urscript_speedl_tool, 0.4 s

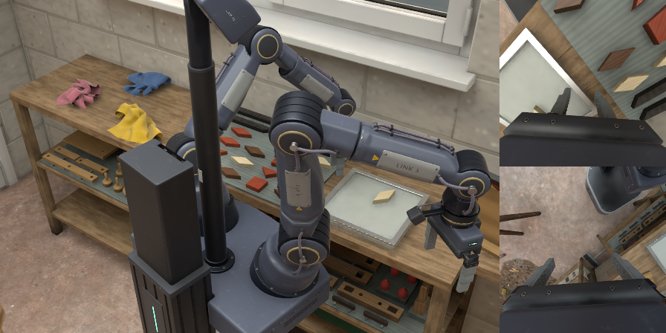R 366 872 836, -1 100 0, -29 0 96, 110. L 236 1096 1461, 0 100 0, -20 0 98, 46. Base. Camera 1174, -2 60 80, 100 3 0

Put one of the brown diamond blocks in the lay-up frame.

speedl(in_tool([0.001, 0.001, -0.001, 0.00, 0.00, 0.00]), a=5) # right
rq_move(0) # right
speedl(in_tool([0.157, 0.128, 0.022, 0.01, 0.00, 0.97]), a=5) # left
rq_move(149) # left
set_base([0.000, 0.000, 0.000])
